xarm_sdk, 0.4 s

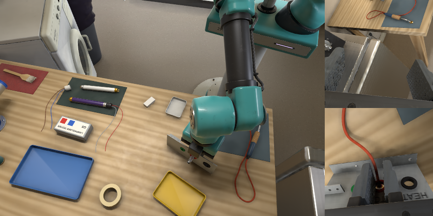R 791 -61 50, 0 0 -100, 16 99 0, 16. L 483 303 206, 70 -55 -45, -69 -38 -62, 94. Camera 1039 -56 628, -49 -23 -84, -41 91 -1
right.set_servo_cartesian([791.0, -61.2, 49.9, 179.8, -0.3, 170.5])
right.set_gripper_position(143)
left.set_servo_cartesian([482.9, 302.8, 205.7, -125.9, -40.6, -102.9])
left.set_gripper_position(850)

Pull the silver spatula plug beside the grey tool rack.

right.set_servo_cartesian([789.1, -65.3, 85.8, 180.1, 5.7, 170.1])
right.set_gripper_position(326)
left.set_servo_cartesian([483.0, 302.6, 205.7, -125.9, -40.6, -102.9])
